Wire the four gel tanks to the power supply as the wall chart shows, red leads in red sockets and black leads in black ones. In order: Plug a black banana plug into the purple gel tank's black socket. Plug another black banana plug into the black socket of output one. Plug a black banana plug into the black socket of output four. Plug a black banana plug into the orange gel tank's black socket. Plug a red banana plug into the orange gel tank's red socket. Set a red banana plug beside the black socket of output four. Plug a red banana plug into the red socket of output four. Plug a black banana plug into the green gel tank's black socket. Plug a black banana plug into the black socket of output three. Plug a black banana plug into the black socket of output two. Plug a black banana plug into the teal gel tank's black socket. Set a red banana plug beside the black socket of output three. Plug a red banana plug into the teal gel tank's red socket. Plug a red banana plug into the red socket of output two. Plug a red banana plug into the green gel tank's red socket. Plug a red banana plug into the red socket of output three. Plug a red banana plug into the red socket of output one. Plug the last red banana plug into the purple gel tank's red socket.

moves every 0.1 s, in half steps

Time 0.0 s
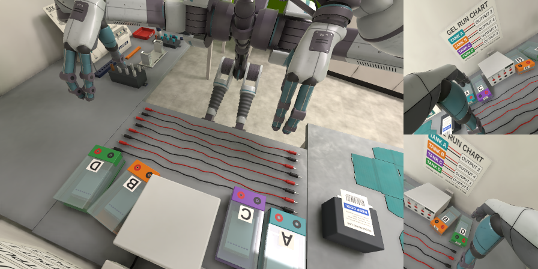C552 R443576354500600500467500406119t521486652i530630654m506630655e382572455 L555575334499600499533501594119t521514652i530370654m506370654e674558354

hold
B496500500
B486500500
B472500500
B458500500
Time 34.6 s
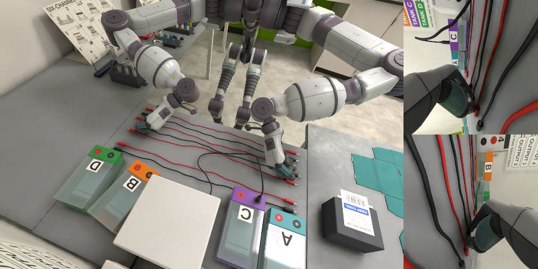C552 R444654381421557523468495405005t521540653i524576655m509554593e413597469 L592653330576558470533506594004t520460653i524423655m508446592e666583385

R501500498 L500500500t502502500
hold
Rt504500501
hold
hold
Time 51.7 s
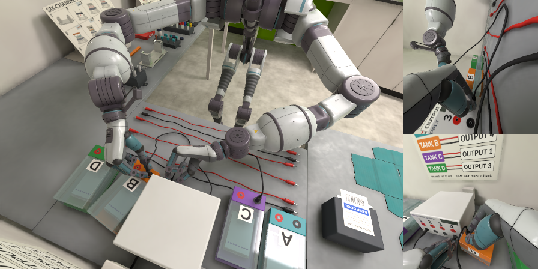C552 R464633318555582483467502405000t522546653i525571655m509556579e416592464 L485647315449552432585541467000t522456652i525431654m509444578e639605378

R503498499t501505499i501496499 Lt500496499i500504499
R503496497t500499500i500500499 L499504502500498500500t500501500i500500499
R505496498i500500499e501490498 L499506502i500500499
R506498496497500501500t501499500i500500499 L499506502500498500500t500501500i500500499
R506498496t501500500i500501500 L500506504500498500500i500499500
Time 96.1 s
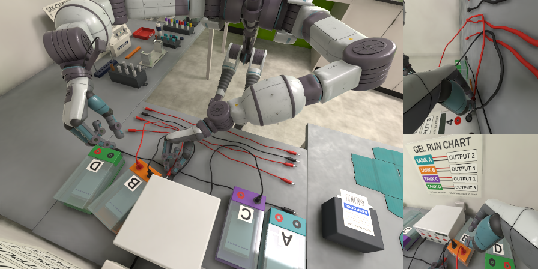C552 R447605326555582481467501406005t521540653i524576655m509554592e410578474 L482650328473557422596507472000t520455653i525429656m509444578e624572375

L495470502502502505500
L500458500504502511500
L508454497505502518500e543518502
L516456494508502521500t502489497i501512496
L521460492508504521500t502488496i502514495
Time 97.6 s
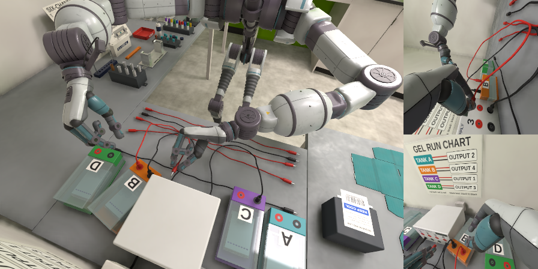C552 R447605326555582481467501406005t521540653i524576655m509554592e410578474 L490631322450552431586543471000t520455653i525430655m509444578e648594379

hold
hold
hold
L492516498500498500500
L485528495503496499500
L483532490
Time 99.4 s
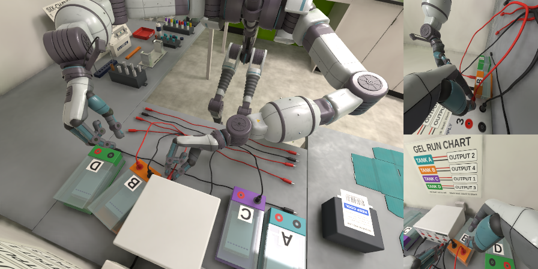C552 R447605326555582481467501406005t521540653i524576655m509554592e410578474 L486638318453553429587543474000t520455653i524429655m509444578e642601378

L498500495
hold
L499500497
L499500497
L499500497
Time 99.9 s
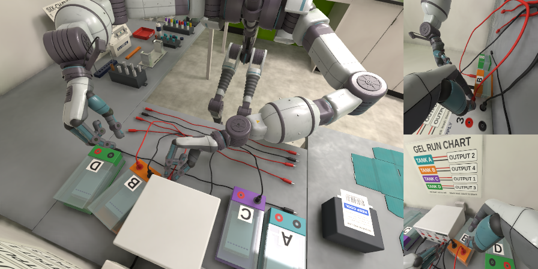C552 R447605326555582481467501406005t521540653i524576655m509554592e410578474 L485638317454553429587543475000t520455653i524429655m509444578e641601378

L499500497
L499500497
hold
Lt502488496i502512496
Lt502486496i502514496
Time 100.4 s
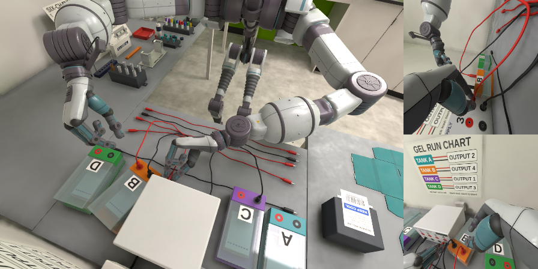C552 R447605326555582481467501406005t521540653i524576655m509554592e410578474 L485638316454553429587543475000t520455653i524429655m509444578e641601378

Lt503483495i503516494
L499500497t502482494i503518493
L498500495t503480493i504520492
Lt503481494i503517494
L498502495t503480493i503519493
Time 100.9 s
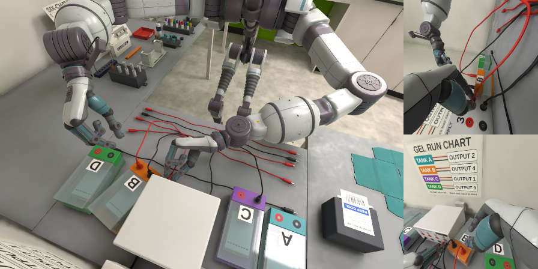C552 R447605326555582481467501406005t521540653i524576655m509554592e410578474 L485638316454553429587543475000t520455653i526430655m509444578e641601378

L498502495
L497500492
L497500492
L496502494
hold
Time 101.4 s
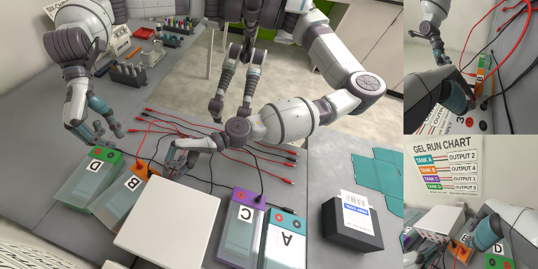C552 R447605326555582481467501406005t521540653i524576655m509554592e410578474 L485638315454553429587543475000t520454653i525430655m509444578e640600378

hold
hold
L500502496
L498502495
L499500493
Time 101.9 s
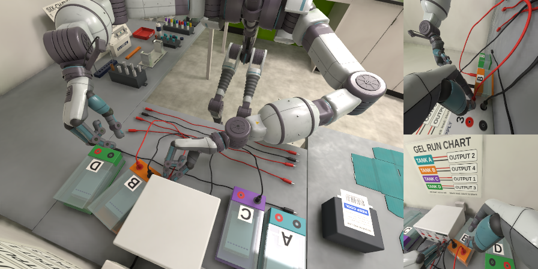C552 R447605326555582481467501406005t521540653i524576655m509554592e410578474 L485638315454553429587543475000t520454653i525430655m509444578e640601378

L499500493
hold
hold
L499502497t502490497i501510497
L501502503t499500500i500501500
L499504502500502500500t500501500i500499500
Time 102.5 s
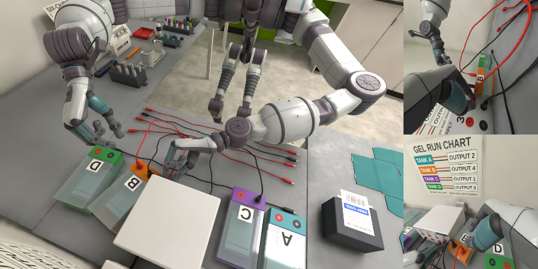C552 R447605326555582481467501406005t521540653i524576655m509554592e410578474 L485638315454553429587543475000t520455653i525429656m509444578e640600378

L498506499499506502500
L498506499497506501500t501500500
L497508501497506501500t501501500i500499500
L497506501t501504499i500497499
Li500496499
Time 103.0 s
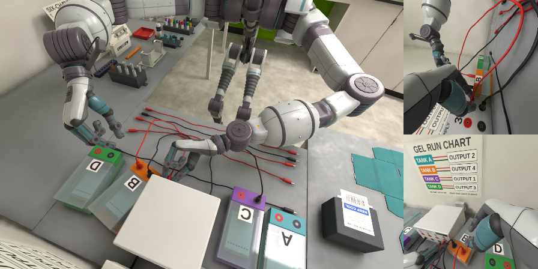C552 R447605326555582481467501406005t521540653i524576655m509554592e410578474 L484639315450552430585543471002t519458653i525427656m509444578e640603378

Lt501503500
Lt501500500i499498500m500501504
Lt501500501i499501500m500502515
Lt501496500i500504500
Lt501496500i500504500
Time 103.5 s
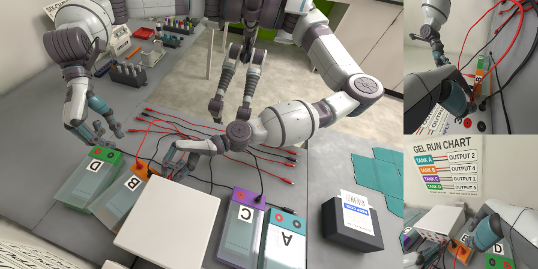C552 R447605326555582481467501406005t521540653i524576655m509554592e410578474 L484639315450552430585543470003t521460653i524425655m509446591e640603378

Lt500495500i500504500
Lt500501500i500505500
Lt501494498i501507498m500500499
Lt503479492i504520491m500500497
Lt504465485i506531484m500501496
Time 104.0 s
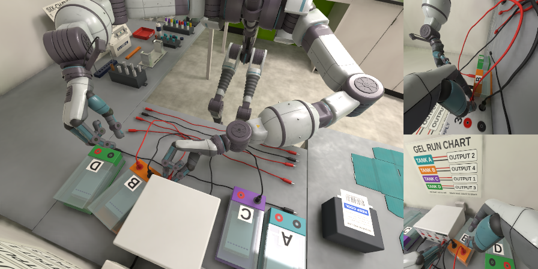C552 R447605326555582481467501406005t521540653i524576655m509554592e410578474 L484639315450552430585543470000t521457653i525430654m509446592e640603378

Lt505463483i507534482m500500496
L500500500m500500496
L497498497m500500496
L497498492m500500496
L495498487m500500496
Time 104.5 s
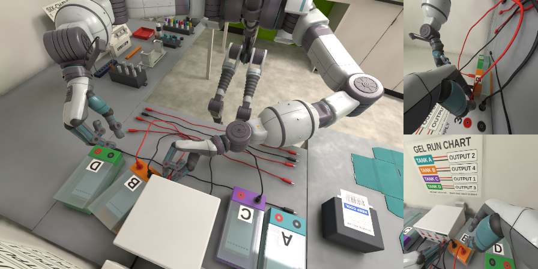C552 R447605327555582481467501406005t521540653i524576655m509554592e410578474 L484639315450552431585543470000t521456652i524430654m509446585e640603378

L493498481
L493500477t505465484m500500496
L491500476
L493500477
Lm500498498
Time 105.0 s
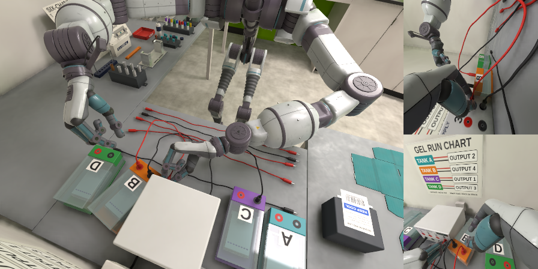C552 R447605327555582481467500406005t521540653i524576655m509554592e410578474 L483639313450552431585543470000t523456652i525431654m509446580e638602378

hold
hold
Rt500499500i499502500 L498502486t502472489i505525489
Rt500497500i499503500 L500502496t500490497i501509497
L501502498t500501500i500499500m500501500
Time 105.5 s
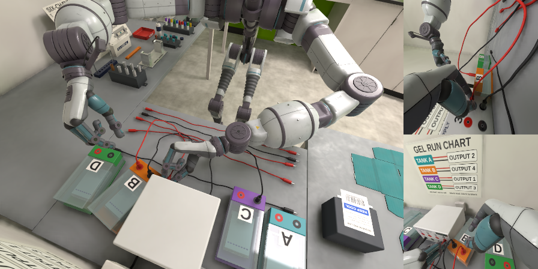C552 R447605326555582481467501406008t521538653i523578655m509554593e410578474 L483639313450552431585543470000t522458653i524430654m509444578e639602378

Rt501498500 L501502503
Ri500501500 L504498506t501500500
R499502502 L508492510t501500500i500500499
R491508514501500503500 L514482517t501502500i500498500
R482514525501498507500 L521472527t500504500i499494500m500501503
